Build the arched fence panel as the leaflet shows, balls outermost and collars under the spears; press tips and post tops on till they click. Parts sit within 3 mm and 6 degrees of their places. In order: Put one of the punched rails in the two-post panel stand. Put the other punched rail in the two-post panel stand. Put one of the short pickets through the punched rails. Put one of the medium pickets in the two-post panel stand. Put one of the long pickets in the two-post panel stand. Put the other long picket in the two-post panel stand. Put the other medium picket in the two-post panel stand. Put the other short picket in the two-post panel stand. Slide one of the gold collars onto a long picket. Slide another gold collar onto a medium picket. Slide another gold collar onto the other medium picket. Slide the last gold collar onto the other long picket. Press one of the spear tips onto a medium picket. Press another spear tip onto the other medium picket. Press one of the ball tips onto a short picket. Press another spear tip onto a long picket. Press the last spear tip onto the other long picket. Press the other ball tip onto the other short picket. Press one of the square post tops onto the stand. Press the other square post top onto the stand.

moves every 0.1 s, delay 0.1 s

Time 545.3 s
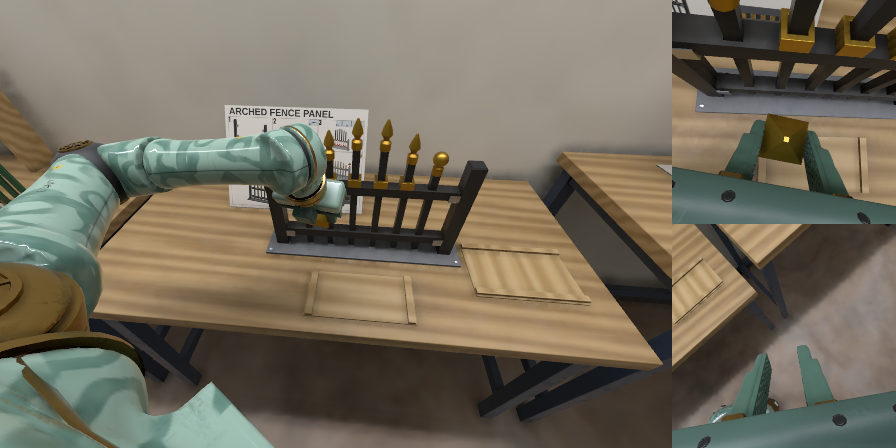C544 R641539230529586542583500444028e615536151 L497588355512587548597501475039e420551335 E535544

L550482503501497500500
L550482503501497500500
L550482503500497500500
L550483503500497499500
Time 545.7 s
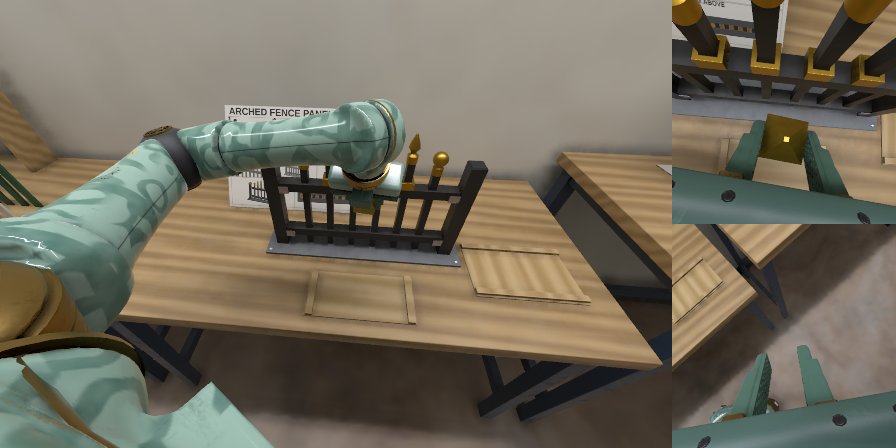C544 R641539230529586542583500444028e615536151 L519581357509587549598502480039e445548342 E535544

L550483503500497499500
L550482504501497499500
L550482504501497499500
L549483503501497499500
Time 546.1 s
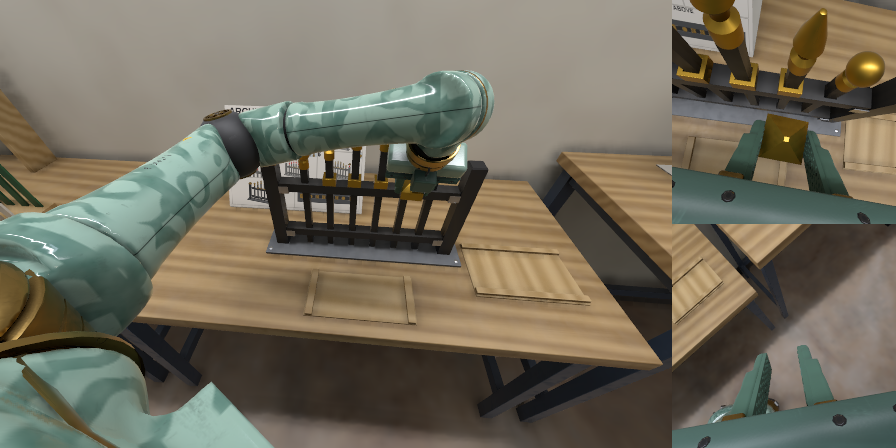C544 R641539230529586542583500444028e615536151 L540574359506587549599502485039e468542342 E535544

L549483503501497499500
L549483504500497499500
L545485504500498499500
L537488503501498499500
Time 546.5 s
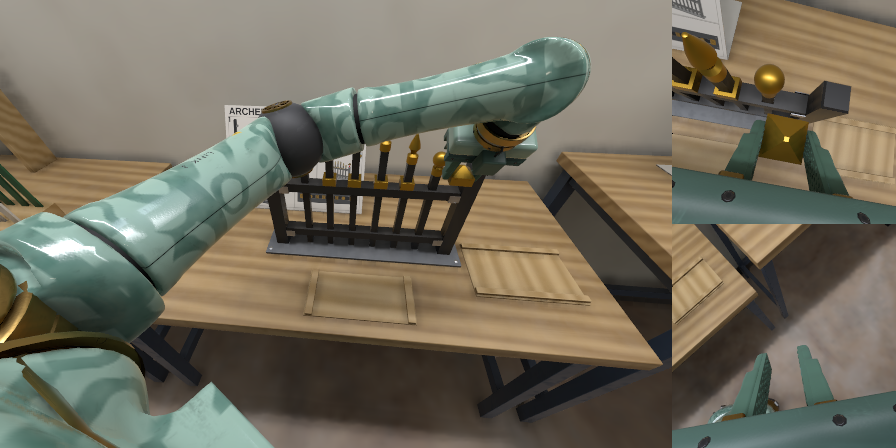C544 R641539230529586542583500444028e615536151 L562566361503587549600502490039e490537334 E535544

L521492502
L507497502
hold
hold
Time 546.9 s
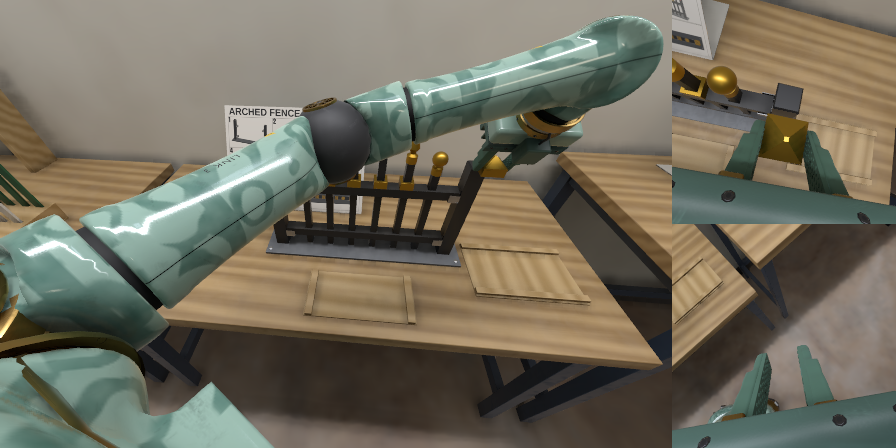C544 R641539230529586542583500444028e615536151 L572563362503586550600502492039e501534326 E535544

hold
hold
L501500515
L502501529
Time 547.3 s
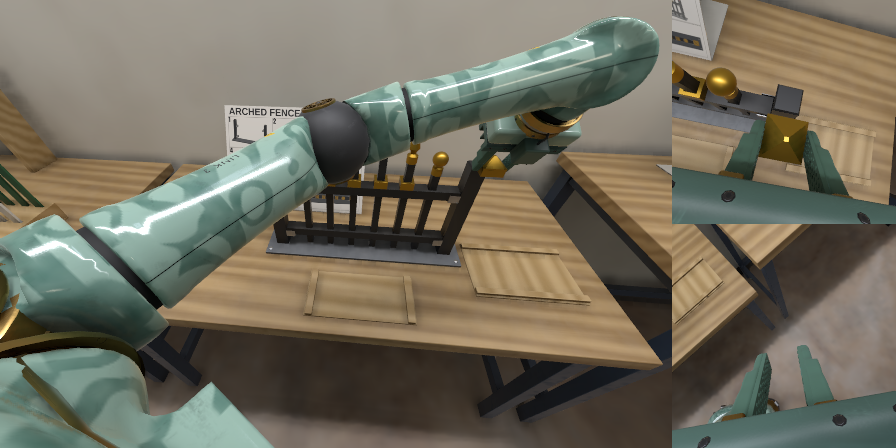C544 R641539230529586542583500444028e615536151 L572563362503586550600501492039e501534327 E535544

L502502529500500499500
L501502519
L500502509500501499500
L500504503
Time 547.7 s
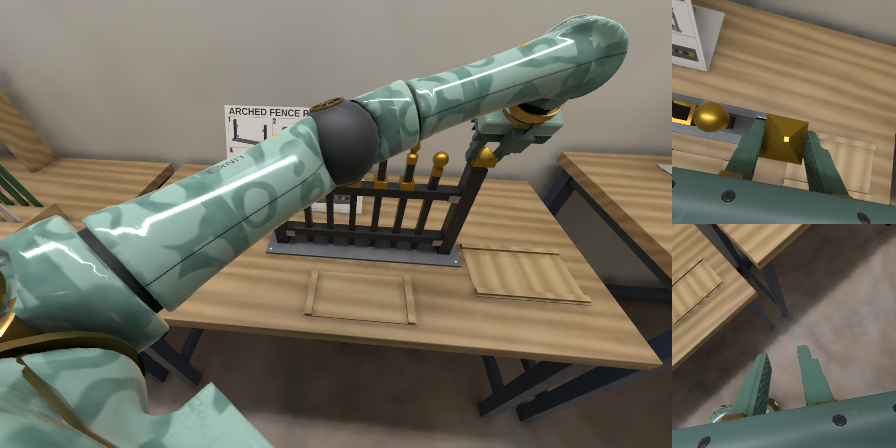C544 R641539230529586542583500444028e615536151 L572564372503587550600501492039e503533324 E535544

L500508501
L500509500
L499506499
hold
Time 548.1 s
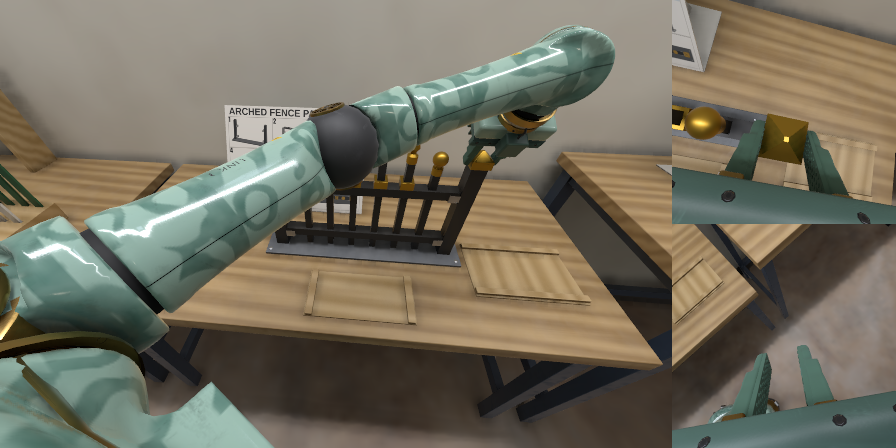C544 R641539230529586542583500444028e615536151 L573567373504587549600501491039e503535325 E535544

hold
hold
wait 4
L499503499
L499507499
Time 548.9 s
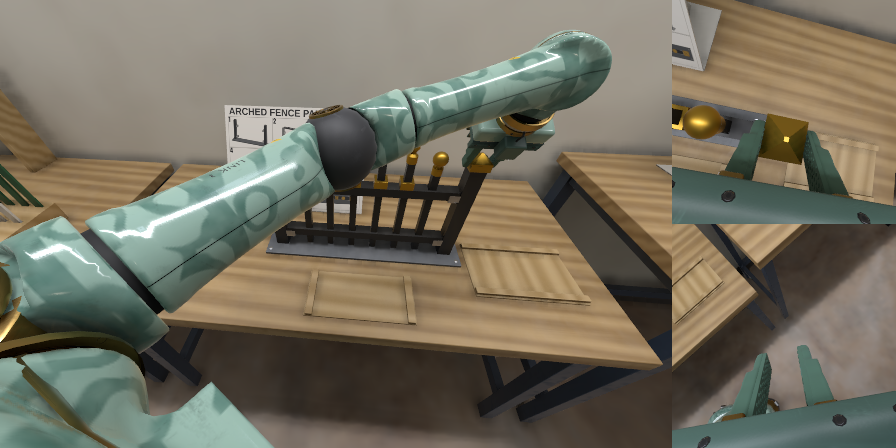C544 R641539230529586542583500444028e615536151 L572568373504587549600501492039e503535325 E535544

L499511499
L499511499
L499512499
L499511499
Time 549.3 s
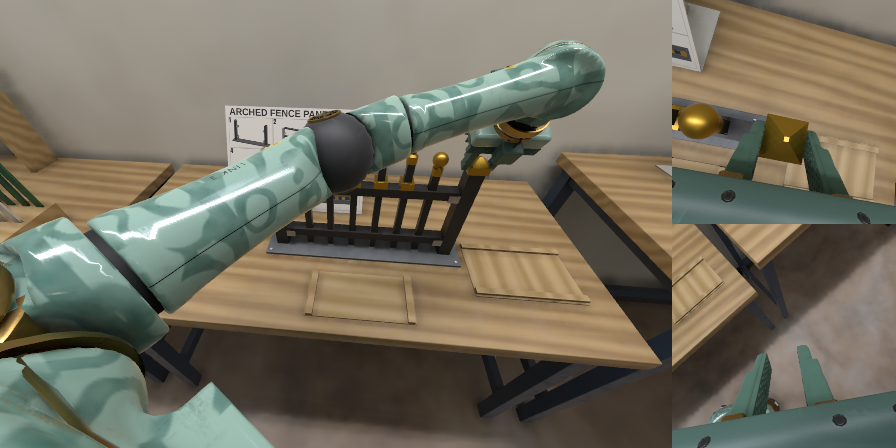C544 R641539230529586542583500444028e615536151 L573570374504586551600500492039e502537326 E535544

L499506499
L499502499
L499499499
L499497499
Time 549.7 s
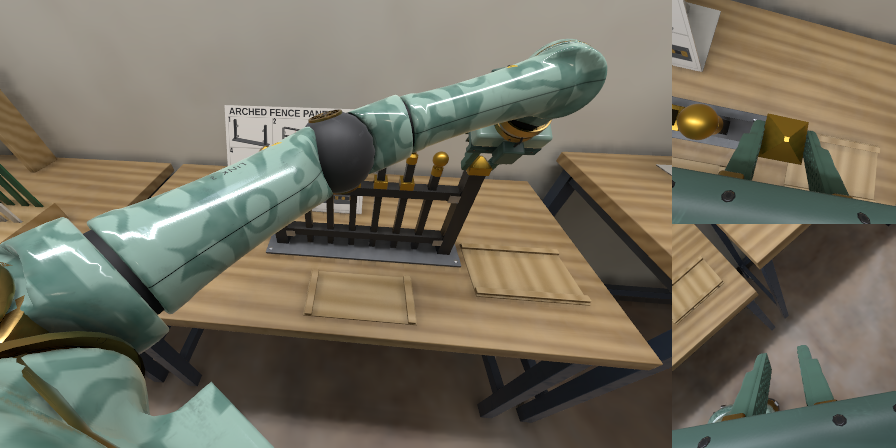C544 R641539230529586542583500444028e615536151 L573570373504586551600501492039e502536325 E535544

hold
hold
L499497499499500500517
hold
hold
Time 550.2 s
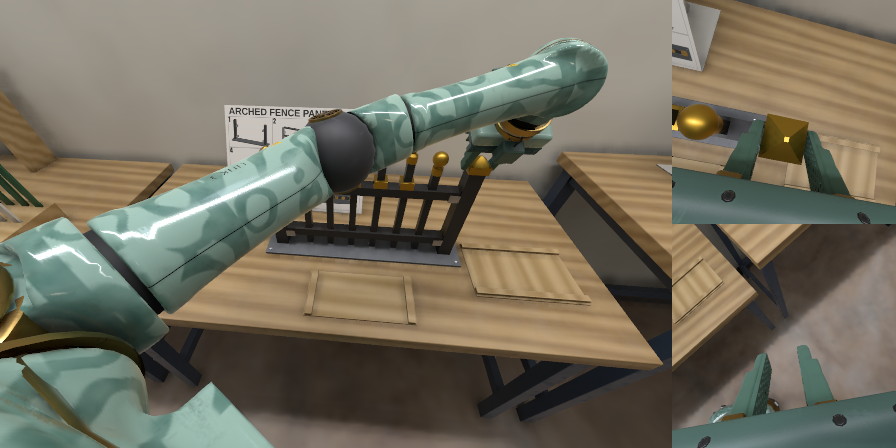C544 R641539230529586542583500444028e615536151 L573569373504586550600501492055e502536325 E535544

hold
hold
hold
hold
L498495489
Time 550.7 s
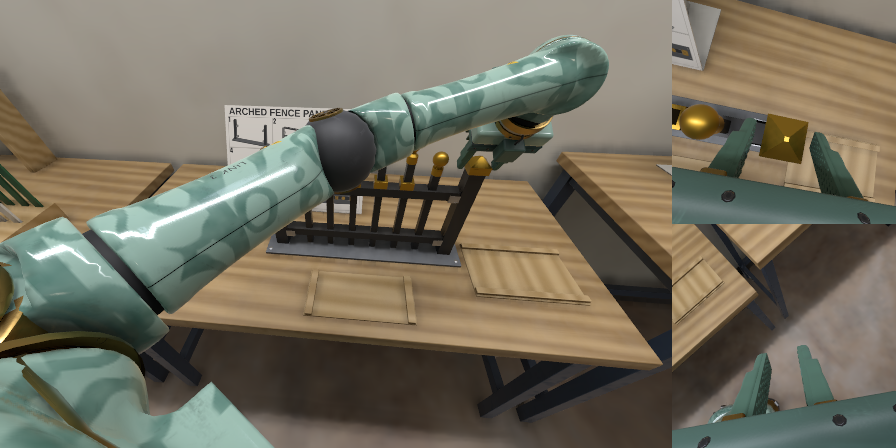C544 R641539230529586542583500444028e615536151 L572569373504587550600501491056e503536325 E535544

L496489478
L491482470
L486477468
L479472473
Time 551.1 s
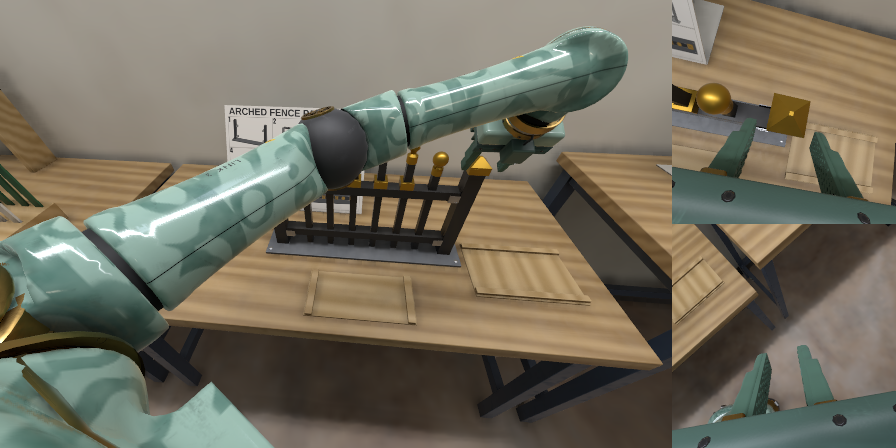C544 R641539230529586542583500444028e615536151 L571565365504587550600500491056e500536327 E535544

L473469480
L468467488
L467467492
L470471495e473464508
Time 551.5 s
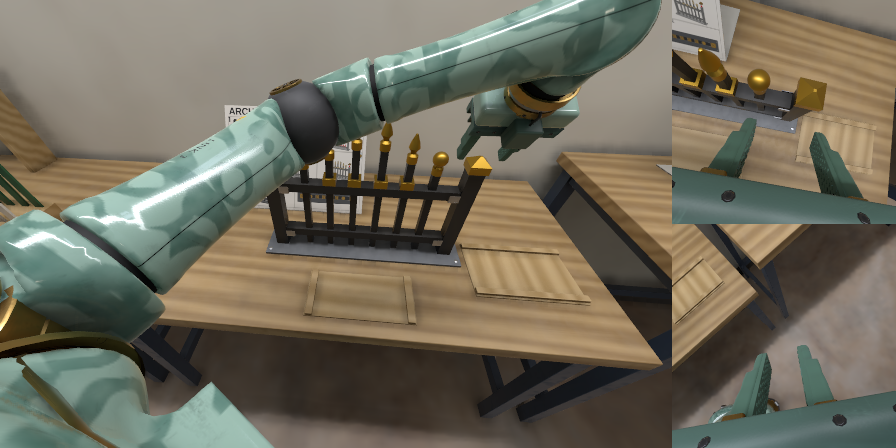C544 R641539230528586542583500444028e615536151 L561553356505586550600500491056e491529333 E535544

L475476496e475469505
L485485497e485482502
L494495499
hold
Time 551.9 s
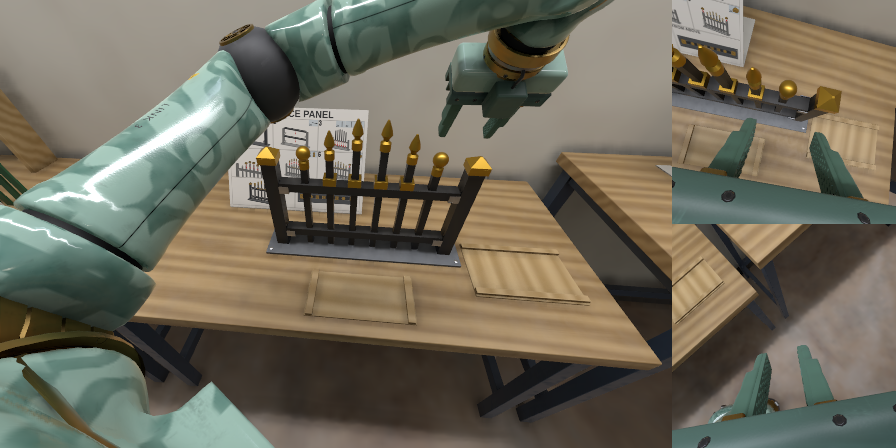C544 R641539231529586542583500444028e616536151 L551543355505587550600500491056e481519336 E535544

hold
hold
hold
hold
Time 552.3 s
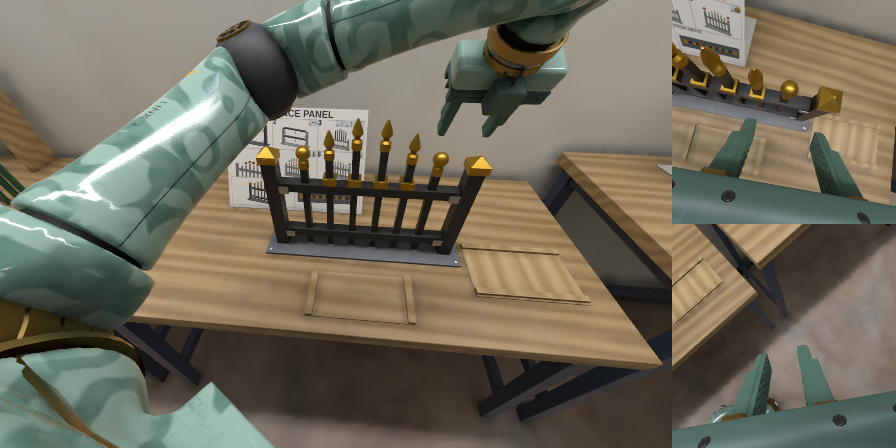C544 R641539230529586542583500444028e615536151 L551543355504587549600500492056e481518336 E535544

hold
hold
hold
hold
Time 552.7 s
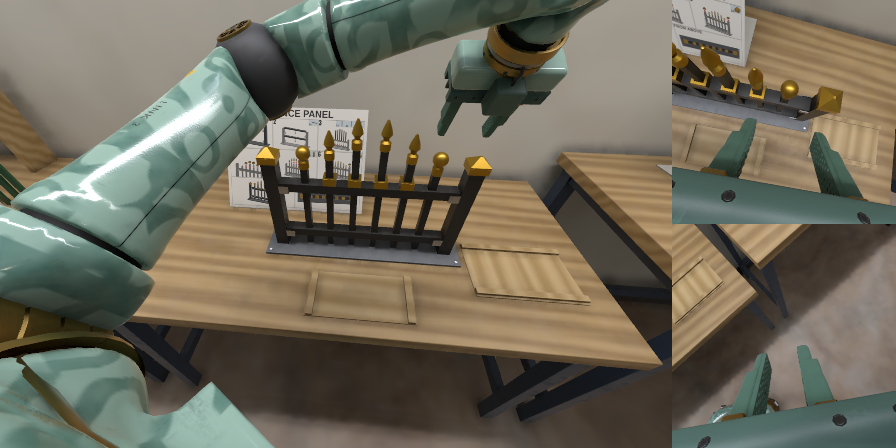C544 R641539230529586542583500444028e615536151 L551543355504587549600500492056e481518336 E535544

hold
hold
hold
hold
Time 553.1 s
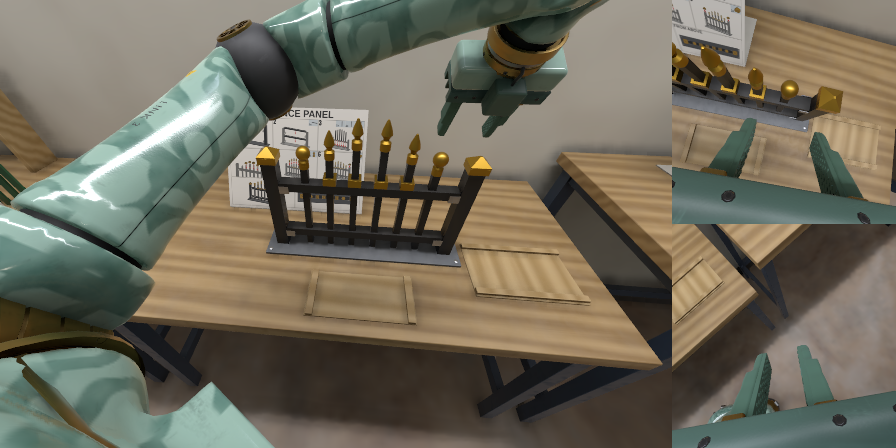C544 R641539230529586542583500444028e615536151 L551543355504587549600500492056e481518336 E535544

done
